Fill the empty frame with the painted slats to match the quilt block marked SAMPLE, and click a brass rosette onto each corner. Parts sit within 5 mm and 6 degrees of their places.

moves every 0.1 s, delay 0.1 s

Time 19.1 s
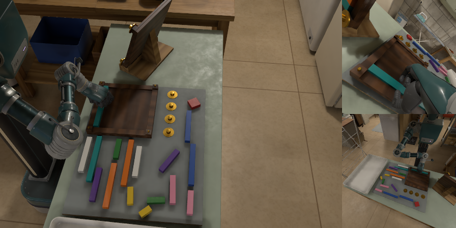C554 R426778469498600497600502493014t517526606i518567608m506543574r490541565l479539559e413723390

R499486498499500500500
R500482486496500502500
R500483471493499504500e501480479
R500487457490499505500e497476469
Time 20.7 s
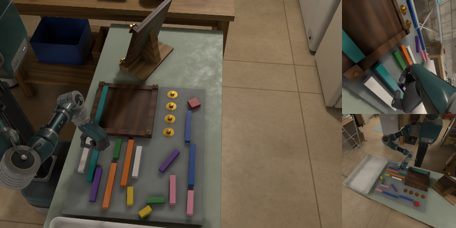C554 R425774405473584453596526492014t517526606i518567608m506543574r490540566l479539559e394699354

R499503497498500501500
hold
hold
R500499501
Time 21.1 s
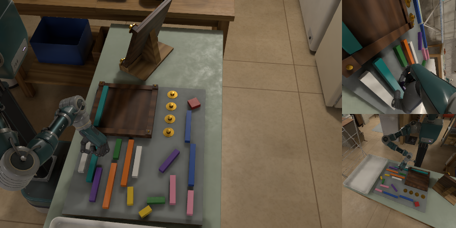C554 R425776403472583451596528491014t517526606i518567608m506543574r490540566l479539559e394700354

R500505501
R500516502
R499519503
R499511502
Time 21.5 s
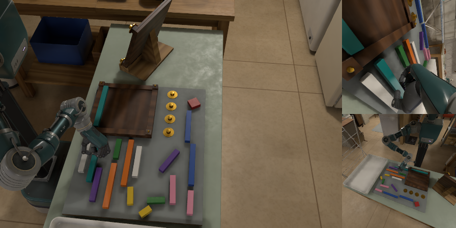C554 R425781403472582451596528491014t517526606i518567608m506543574r490540566l479539559e395702355

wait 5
R500499501
hold
hold
hold
R499500501t500505500i500495499
R499501501
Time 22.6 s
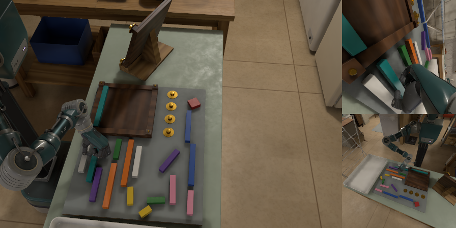C554 R425781403472583451596527491014t517526606i518567608m506543574r490540566l479539559e394703355

Ri500495500
Rt500498500i500499500
Rt501501499i501497499m500500499l500500499
Rt501505498i501494497m500500497r500500497l500500498
Rt501508497i501492496l501500497
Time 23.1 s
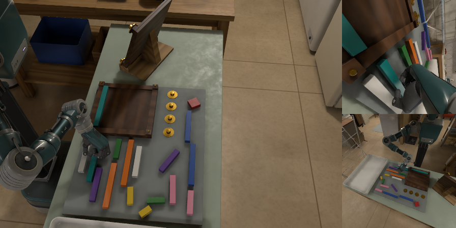C554 R426781403472583451596527491009t517529606i518563608m506543573r490540565l479539559e394703355

Rm500500497r500500497
Rt501509496i502491496m500500497r500500497l501501497
R499493501m500500497r500500497e501493498
R499481501m500500497r500500497l500500498
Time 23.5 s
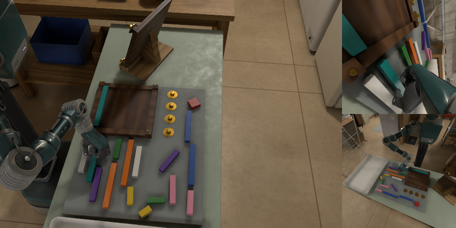C554 R425781403472583451596528491008t517530606i518563608m506543569r490540561l479540555e395702355

R501472506500497500500t501508497m500500497r500500497l500500498
R503471515500491500500
R507475525500485500500m500500497r500501497l500501498
R509479533499482500500
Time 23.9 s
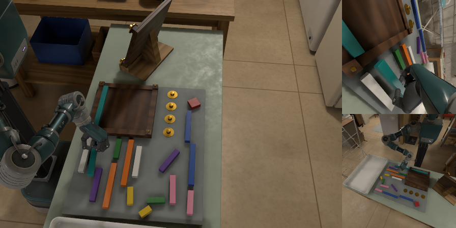C554 R427770408477583449596527502008t517530607i518563608m506543566r490540558l479540553e397698356

R511485538499481500500e525494518
R512492540500480500500m500501498r499501499l500501499
R512497539500480500500
R511499538500480500500
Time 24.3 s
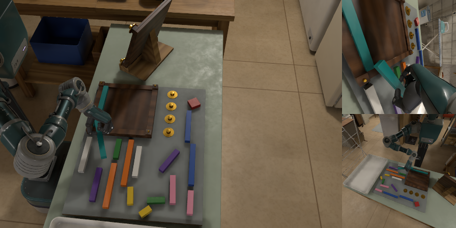C554 R433766423492582444592528528008t517530607i518563608m506544563r490541557l478541551e407697364

R511499538500480500500m500501499r500502499l500501499
R510500539500480500500e519498522
R510500539501480500500e517497521
R511500538501480500500e515497520
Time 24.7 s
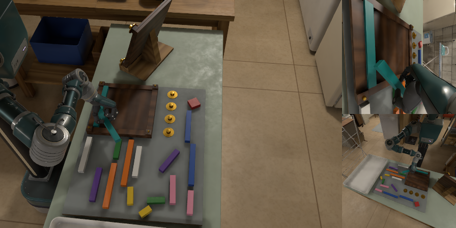C554 R438766439508582444581528552009t517530607i518563608m506545562r490543556l478542551e415697373

R511500538500480500500e514498519
R511500538500480500500e514496521
R511500538500480500500e513495520
R511499538501480500500e511496519
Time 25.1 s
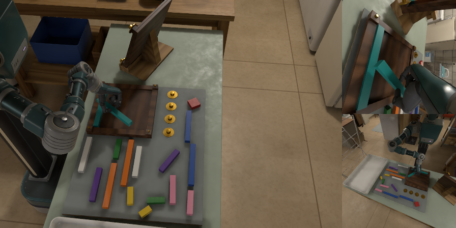C554 R444766454522582448563529572009t517530607i518563608m506545562r490543556l478542550e421695382

R511499537501481500500e510497519
R512499537501481500500e510495520
R512501537500480500500e510495521
R512502538500480500500e510494521
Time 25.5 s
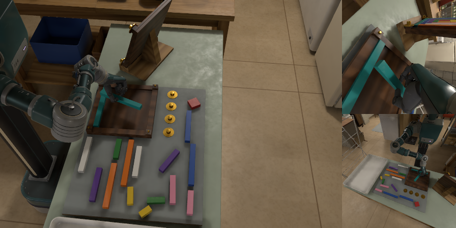C554 R450766469535582456541529587009t517530607i518563608m506545562r490543556l478542550e426693391

R510505535501481501500
R509508532501482500500
R507510525501483500500
R505510519500485500500
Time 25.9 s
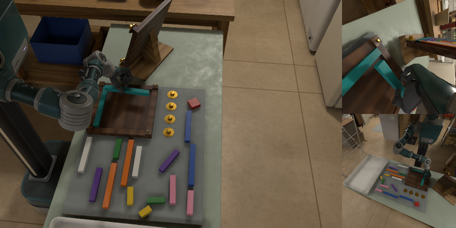C554 R454769482545583467517529594009t517530607i518563608m506545562r490543556l478542550e429693399

R503506511500490500500
R501503506
hold
hold
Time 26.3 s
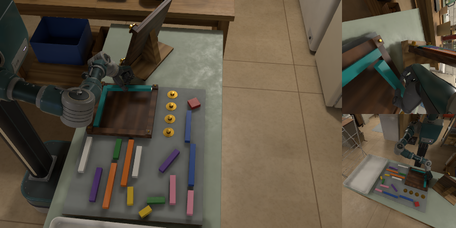C554 R455771485548583471509529595009t517530607i518563608m506545562r490543556l478542550e429693401

hold
hold
R500506502502503500500
R500511502503505501500
R499511502502505501500
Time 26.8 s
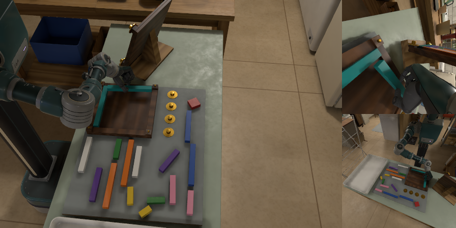C554 R456773485546584471512527596009t517530607i518563608m506545562r490543556l478542550e428696400

R497505502
R497504504
R499505505
R501505508
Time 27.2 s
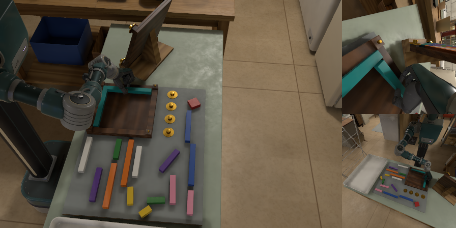C554 R455776486545584470514526596009t517530607i518563608m506545562r490543556l478542550e428698402

R501503509
R500501508
hold
R499500502
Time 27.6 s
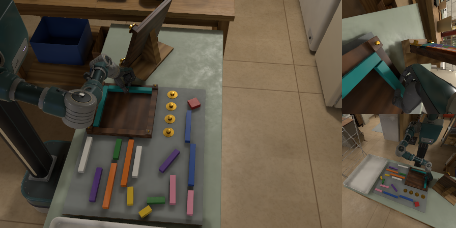C554 R456777488545584470514526595009t517530607i519562608m506545562r490543556l478542550e428699404

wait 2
Rt501504498i501496498
R499501501t500500499i500499500
Rt500499500i500501500
Rt500498500i500502500
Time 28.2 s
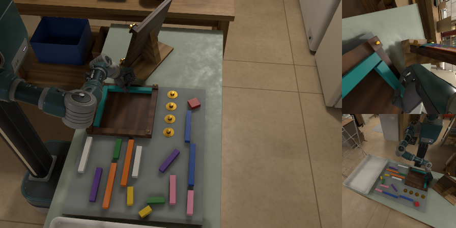C554 R456777488545584471514526596009t518529607i519562608m506545562r490543556l478542550e428699404

Rt500497500i500504500
Rt499497500i499505500
Ri499505501
hold
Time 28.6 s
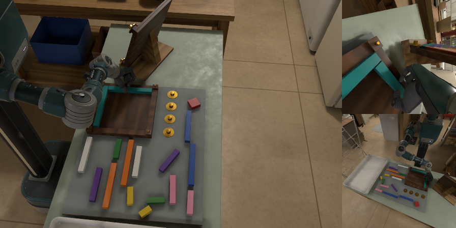C554 R455777489545584471514526596014t517526607i518565607m506545562r490543556l478542550e428699404

Ri500503501
Ri500503501
R499501500i500504501
hold
Ri500503502
Ri500503502
hold
R499500501t500498500i499507502m500499502r500499501l500499501
R499495501m500499506r500499502l501497503
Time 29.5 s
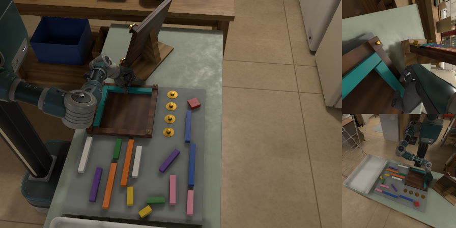C554 R455777488545584471514526596015t517526607i518566607m506545562r490543556l478542550e428699403

R500488499500501500500i498507502r500498506l500499504
R501485490502505501500i499502500m500500506r500499504l501499506e499490488
R501485480504511503500i500498499m500500506r500497504l501499505e496491478
R501488471506515503500i500497499r500499505l500500503
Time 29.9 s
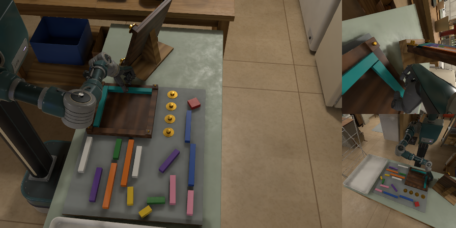C554 R456772486543585470518524595020t517524607i517573609m506544569r490541561l478540556e428696399

R502490466507517503500i500497499m500500504l500500502
R502493463508518503500r500501503l500500502
R503496463508518503500
R502499464508517503500r500500501
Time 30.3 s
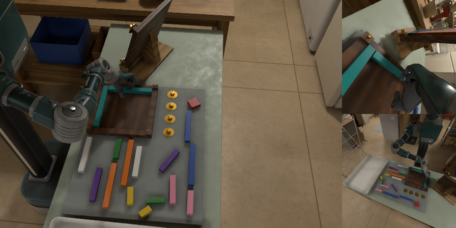C554 R456769472532590471539515591018t517524607i517570608m506544574r490540565l478539559e421698384

R502500464508517502500e479503467
R502500464508517502500
R502499463508517501500
R502499463508518500500
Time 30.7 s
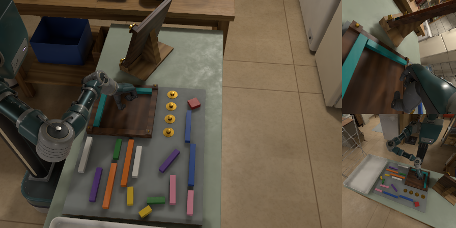C554 R457769457523594475560507580018t517524607i517570608m506544574r490540566l478539560e412699370

R501500463508518500500
R501500464508518499500
R501500464508517499500
R501499463508517498500e470500476
